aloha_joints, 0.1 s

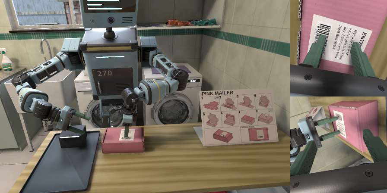R joints 80 51 -77 96 131 -44 16, 499 -116 942, 5 89 -44, -3 -44 -90, 80. L joints 91 29 -87 98 78 -80 -26, 466 87 868, -4 -14 -99, -100 6 3, 44. Torso joints 460. Base. Camera 1302 138 1440, -91 6 -40, 7 100 -2
[1.587, 0.512, -1.510, 1.703, 1.362, -1.397, -0.446, 0.40, 1.402, 0.889, -1.348, 1.667, 2.293, -0.768, 0.282, 0.73, 0.460, 0.000, 0.000, 0.000]

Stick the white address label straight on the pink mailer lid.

[1.588, 0.496, -1.513, 1.696, 1.357, -1.402, -0.436, 0.40, 1.401, 0.889, -1.348, 1.666, 2.293, -0.769, 0.281, 0.73, 0.460, 0.000, 0.000, 0.000]
